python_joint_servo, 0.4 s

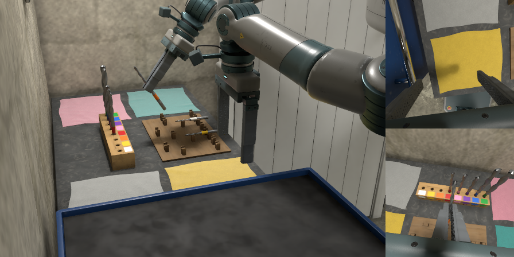R joints 66 28 -79 101 38 -73 60, 729 -63 975, 58 15 -80, 25 -97 0, 7. L joints 54 47 -60 115 69 -101 74, 531 263 954, 0 0 -100, 25 -97 0, 128. Torso joints 817. Camera 656 1120 1378, -4 -91 -41, -100 4 -1
right.servo_j([1.154, 0.483, -1.379, 1.756, 0.664, -1.270, 1.042])
right.gripper.move(0.007)
left.servo_j([0.938, 0.823, -1.047, 2.013, 1.201, -1.766, 1.292])
left.gripper.move(0.128)
torso.move(0.817)

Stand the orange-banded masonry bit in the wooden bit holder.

right.servo_j([1.040, 0.426, -1.381, 1.744, 0.211, -1.136, 1.202])
right.gripper.move(0.000)
